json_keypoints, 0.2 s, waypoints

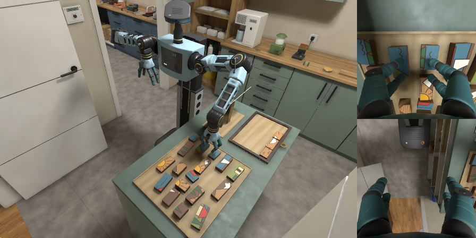R 347 29 1169, 0 0 -100, 0 100 0, 112, tips 19 -66 131, 19 66 131, -19 66 131, -19 -66 131. L 345 530 931, -1 0 -100, 2 100 0, 48, tips 19 32 130, 19 -32 131, -19 -32 131, -19 32 131. Base. Camera 1023 886 1787, -56 -50 -66, -68 74 2
{"right": {"points": [347.5, 29.0, 1289.3, 347.4, -37.2, 1169.5, 347.4, 94.5, 1169.1], "thumb": [18.6, -65.8, 131.2], "index": [18.6, 65.7, 131.2], "middle": [-18.6, 65.7, 131.2], "ring": [-18.6, -65.7, 131.2]}, "left": {"points": [345.9, 529.5, 1051.1, 345.6, 563.3, 931.1, 344.5, 495.8, 931.0], "thumb": [18.6, 31.7, 130.5], "index": [18.6, -32.1, 131.0], "middle": [-18.6, -31.9, 130.9], "ring": [-18.6, 31.7, 130.7]}, "base": [0.0, 0.0, 0.000]}

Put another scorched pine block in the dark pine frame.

{"right": {"points": [347.6, 28.8, 1289.2, 347.5, -37.3, 1169.4, 347.5, 94.4, 1169.1]}, "left": {"points": [410.6, 466.5, 1051.5, 411.1, 500.8, 931.6, 410.4, 432.7, 931.5], "thumb": [18.6, 31.9, 130.5], "index": [18.6, -32.0, 131.1], "ring": [-18.6, 32.1, 130.8]}, "base": [-0.1, 0.0, 0.000]}
